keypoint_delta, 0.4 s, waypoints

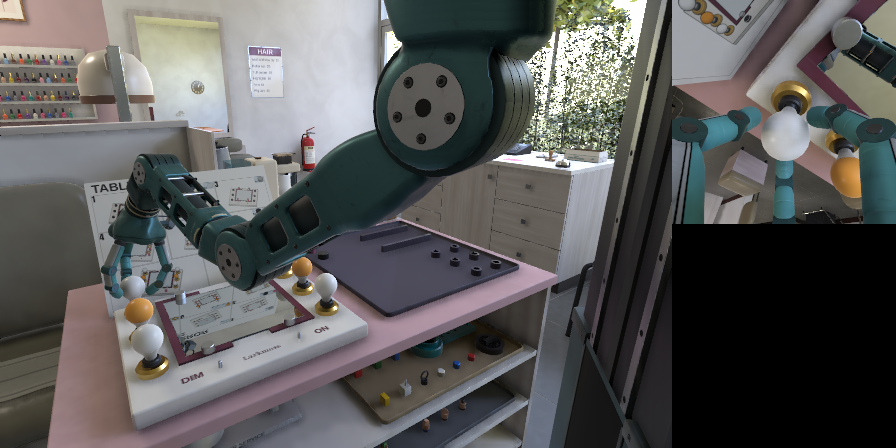R -405 335 675, -18 97 -18, 69 0 -72, 49, tips 0 -32 152, 28 16 152, -29 17 152. Base. Camera 427, -1 30 95, 100 2 0

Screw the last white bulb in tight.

R500500500509500490491500509t500507500i495497500m505497500 B500500500
